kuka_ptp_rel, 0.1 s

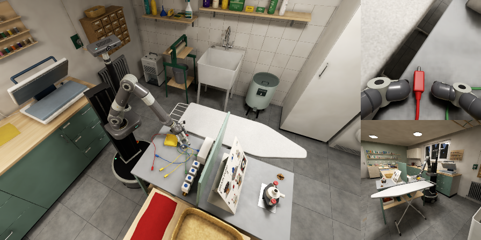R joints -47 26 -12 126 -21 -12 108, 547 351 889, 51 37 -78, 70 -70 13, 26, tips 0 -26 157, 30 122 159, 0 24 160, -30 124 157. Torso joints 710. Base. Camera 1153 -302 2134, -47 46 -75, 73 68 -4

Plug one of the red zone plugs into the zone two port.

PTP_REL {A1 -0.51, A2 0.09, A3 -0.44, A4 0.01, A5 0.38, A6 -0.12, A7 -0.21}
SET_thumb({thumb_x 0.0, thumb_y 0.6, thumb_z 1.2})
